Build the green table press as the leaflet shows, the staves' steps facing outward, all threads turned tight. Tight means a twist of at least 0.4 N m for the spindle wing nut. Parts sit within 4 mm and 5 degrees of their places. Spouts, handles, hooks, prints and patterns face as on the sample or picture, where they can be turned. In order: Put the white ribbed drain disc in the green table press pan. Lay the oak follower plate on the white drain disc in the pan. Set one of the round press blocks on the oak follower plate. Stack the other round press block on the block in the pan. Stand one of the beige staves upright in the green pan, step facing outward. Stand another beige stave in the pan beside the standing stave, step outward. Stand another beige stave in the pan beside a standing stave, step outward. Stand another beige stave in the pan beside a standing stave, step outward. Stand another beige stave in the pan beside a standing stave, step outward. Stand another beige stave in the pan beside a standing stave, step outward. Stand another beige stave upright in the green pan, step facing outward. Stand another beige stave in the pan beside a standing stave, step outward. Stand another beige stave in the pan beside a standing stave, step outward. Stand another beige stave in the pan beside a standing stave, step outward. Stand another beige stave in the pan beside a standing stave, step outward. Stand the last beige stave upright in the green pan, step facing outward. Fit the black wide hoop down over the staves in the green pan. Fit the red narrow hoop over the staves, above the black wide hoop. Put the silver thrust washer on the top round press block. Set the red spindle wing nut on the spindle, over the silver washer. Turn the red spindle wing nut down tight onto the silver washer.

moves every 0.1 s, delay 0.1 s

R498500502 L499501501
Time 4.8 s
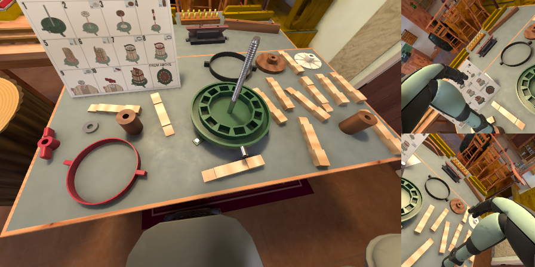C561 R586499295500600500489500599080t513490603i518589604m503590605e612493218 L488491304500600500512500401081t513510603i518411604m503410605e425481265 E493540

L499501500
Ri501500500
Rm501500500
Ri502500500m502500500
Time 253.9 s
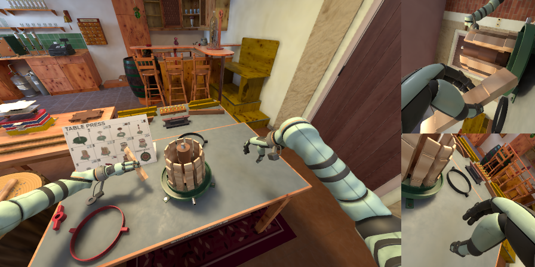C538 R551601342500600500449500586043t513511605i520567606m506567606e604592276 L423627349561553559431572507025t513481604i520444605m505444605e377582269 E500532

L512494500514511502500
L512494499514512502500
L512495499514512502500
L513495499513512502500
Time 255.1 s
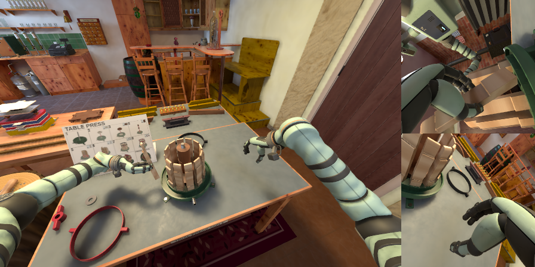C538 R551601342500600500450500586043t513511605i520567606m506567606e603592276 L442617344587525543450535579025t513480604i520443605m505443605e388582282 E500532

L512498498514512502500
L512500499512510502500
L513502500509508502500
L512503502507506501500
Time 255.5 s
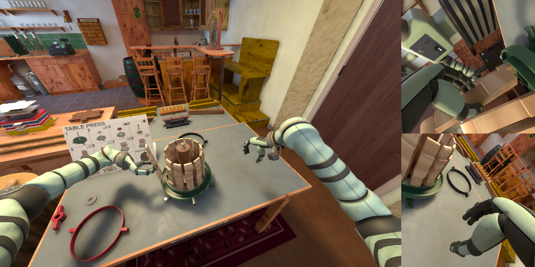C538 R551601342500600500450500586043t513511605i520567606m506567606e603592276 L449616341592520532464517592025t513480604i520443605m505443605e391580286 E500532

L511505504504504500500
L508505505502502500500
L505505504
L502504503
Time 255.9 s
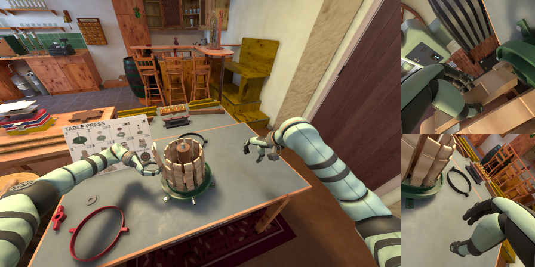C538 R551601342500600500450500586043t513511605i520567606m506567606e603592276 L454617342594519527470509595025t513480604i520443605m505443605e395580289 E500532

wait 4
L498501503
hold
hold
L499503503
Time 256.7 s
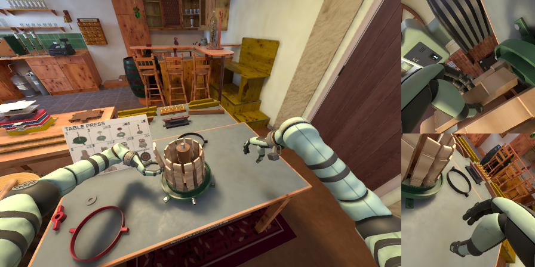C538 R551601342500600500449500586043t513511605i520567606m506567606e603592276 L455617342594519528470509595025t513480604i520443605m505443605e395580289 E500532

L501504503500501499500
L502504503500502499500
L501505503
L500506503
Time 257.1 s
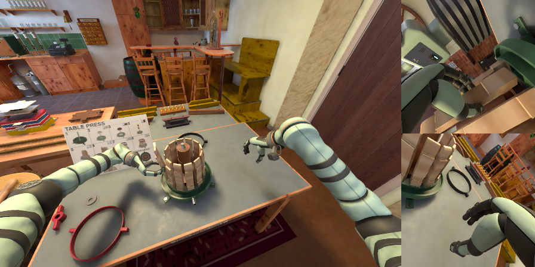C538 R551601342500600500449500586043t513511605i520567606m506567606e603592276 L456618342595518526472509595025t513480604i520443605m505443605e397581290 E500532

L498507503
L494506506
L492504508501500500500
L498504505501500504500
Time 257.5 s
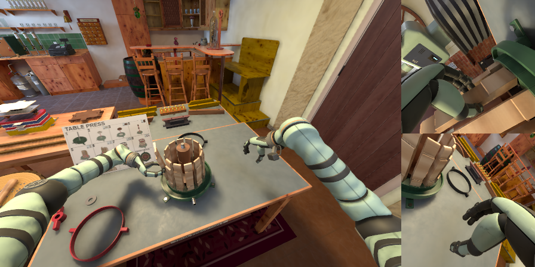C538 R551601342500600500449500586043t513511605i520567606m506567606e603592276 L455620342595518526472509596025t513480604i520443605m505443605e399582291 E500532

L505505502502500509500
L509505499503500512500
L510505498502499513500
L506504500501499508500
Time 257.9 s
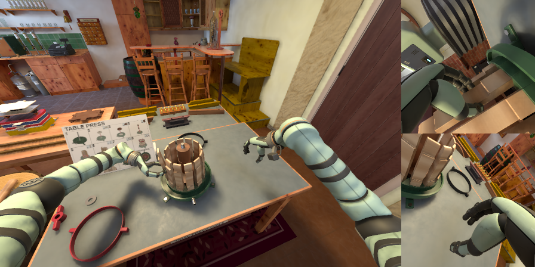C538 R551601342500600500449500586043t513511605i520567606m506567606e603592276 L458622342592528527471503596025t514480604i520443605m505443605e397580291 E500532

hold
hold
R498500502t500503500i500497500m499496500 L498507502t500484496i499507498m499508497
Rt500506500i500494500m499494500 L499512502t500495499i500503499m500503499
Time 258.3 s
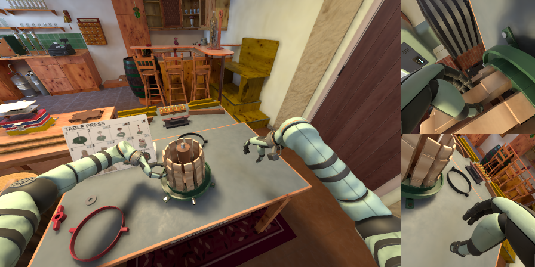C538 R551601342500600500449500586043t513511605i520567606m506567606e603592276 L459623342590535528470500595025t514480604i520443605m505443605e395578290 E500532

L499509502t500501500i500499500m500499500
Rt500502500i500498500m500499500 L498504502t500501500i500499500m500499500
R499499502t500506499i499496499m500496499 L494501501t500501500i500498500m500498500
Rt500502500i500499500m500499500 L490500500500501501500t500502500i500497500m500498500
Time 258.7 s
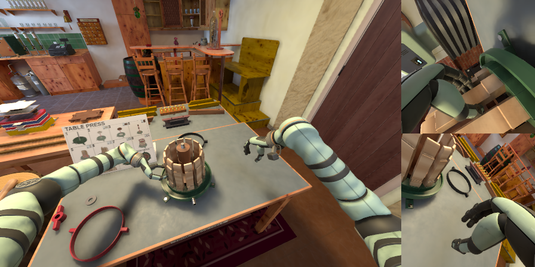C538 R550601342500600500449500586032t513516605i520562606m505561606e603592276 L459626342590534528470500595028t514483604i520442605m505442605e397580290 E500532

R498498502 L486498499501502501500t500505500i500494500m500493500
R498498503 L483495499503503501500t500506500i500493500m500492500
R498498503 L482492500505505501500t499504500m500494500
R498498503 L483490502508508502500
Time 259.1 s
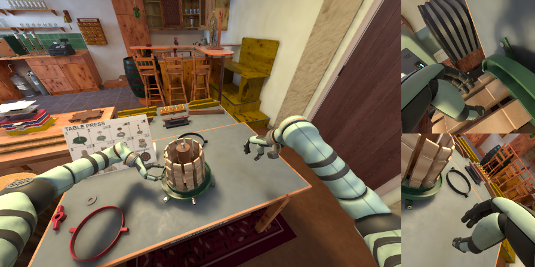C538 R550600342500600500450500586029t513518605i520561606m505560606e603592277 L454624341590535527473497596038t514486604i520436605m505436606e394578289 E500532

R498498503 L485488505510510504500
R498497503500501500500 L489486507511512504500
R498497504 L491486509512513504500
R498496504 L492487510513513504500
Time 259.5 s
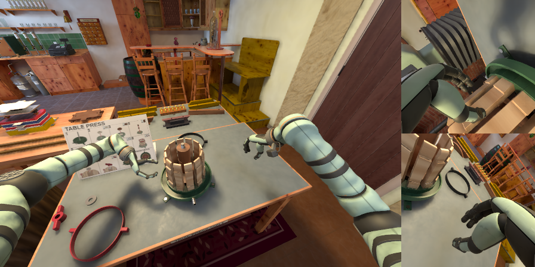C538 R550599343500600500450500587029t513518605i520561606m505560606e603591278 L448618341591536518488482598042t513488604i520434605m505433606e393571291 E500532

R497495504 L493487510512513504500
R496494505 L494487511512513504500
R496494506499501500500 L495488512513513503500
R497494506 L496488512512513503500
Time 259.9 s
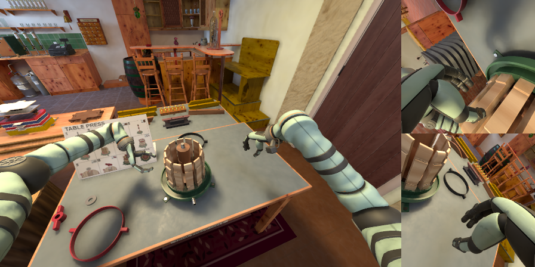C538 R549596345500600500450500587029t513518605i520561606m505560606e602589280 L446612344592539507508463593042t513488604i520434605m505433606e396564295 E500532

R497494505 L496488513512513504500
R497494505 L497488513512513504500
R496494506 L497488514512512503500
R496494506500501501500 L498489514512513503500
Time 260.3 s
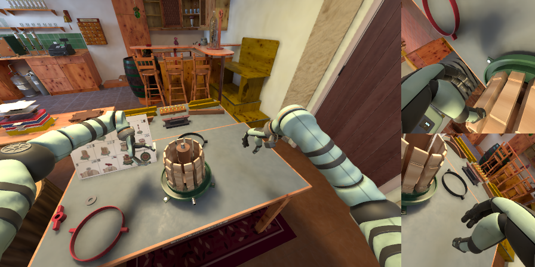C538 R548593346500600499451501587029t513518605i520561606m505560606e601586282 L444606348590544497529447580042t513488604i520434605m505433606e401557299 E500532

R495493506 L499489514512513504500
R495492507e499498502 L500489514512513504500
R495492508 L500489515512513503500
R495492508500501500500 L500489516512513503500
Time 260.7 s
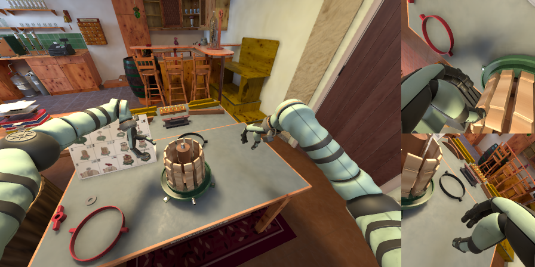C538 R547590349499600499452500588029t513518605i520561606m505560606e599585285 L444601353586550488546436561042t513488604i520434605m505433606e406551302 E500532

R495492508 L501489516513513503500
R495492507 L502489515512513503500
R495492507 L502489515512513503500
R495492508499501500500 L502490516512513503500
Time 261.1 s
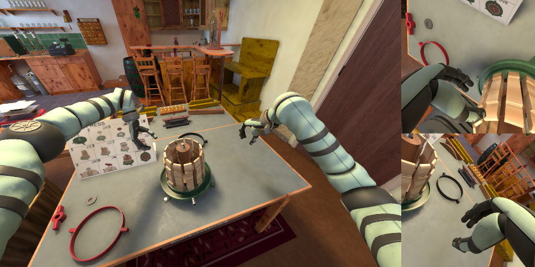C538 R545586351499600499453500588029t513518605i520561606m505560606e597582288 L445596358580557480559429537042t513488604i520434605m505433606e410546304 E500532

R494493507 L502490516512513503500
R495494506 L502490516512513503500
R495495506 L503490516512513503500
R495495506500501501500 L504490516512513504500
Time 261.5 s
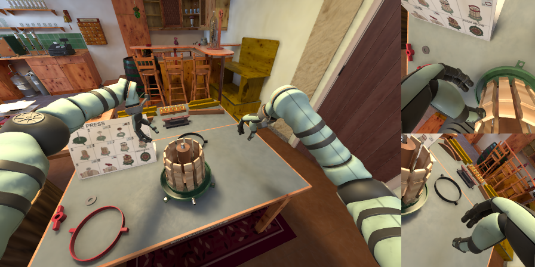C538 R543583354499600498453501588029t513518605i520561606m505560606e595578291 L446591364573564476568427510042t513488604i520434605m505433606e414542305 E500532

R496495506 L504491516512513504500
R496495506 L504490516512513503500
R495495506 L504490516512513502500
R495495506 L504490517512513503500
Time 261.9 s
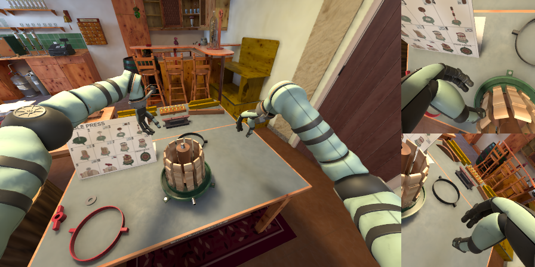C538 R542581356498600498454501589029t513518605i520561606m505560606e593577293 L448586370564573475571432482042t513488604i520434605m505433606e417539305 E500532

R495496506 L505491517512513503500
R496497505 L506491516512513503500
R497498504 L506491516512513503500
R497498504500501500500 L505491517512513503500
